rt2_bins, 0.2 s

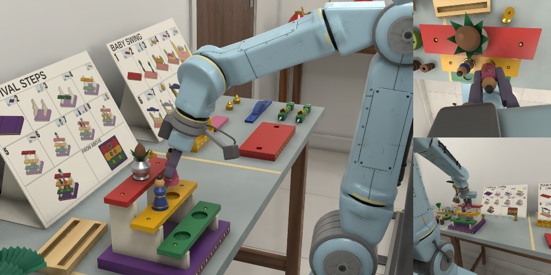R 377 52 163, 34 9 -94, 25 -97 -1, 22. Camera -41 933 617, 34 -86 -37, -93 -37 0

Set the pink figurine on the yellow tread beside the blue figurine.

0 128 128 121 127 128 129 255
